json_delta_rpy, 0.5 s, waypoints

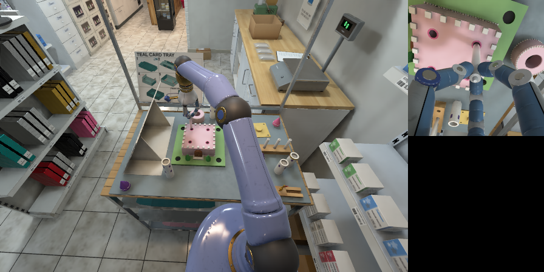R 624 245 197, -1 -3 -100, 96 -27 0, 8, tips 0 -12 146, 10 6 146, -10 6 146. Base. Camera 17 154 758, 64 2 -77, 3 -100 0

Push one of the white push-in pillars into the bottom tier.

{"arm": {"position": {"x": 1.6, "y": -3.8, "z": -27.3}, "rotation": {"roll": 1.0, "pitch": 0.0, "yaw": 0.0}, "grip": 0.00, "thumb": {"thumb_x": 0.0, "thumb_y": 16.4, "thumb_z": -9.5}, "index": {"index_x": -20.3, "index_y": -11.6, "index_z": -14.7}, "middle": {"middle_x": 20.0, "middle_y": -14.0, "middle_z": -14.0}}}
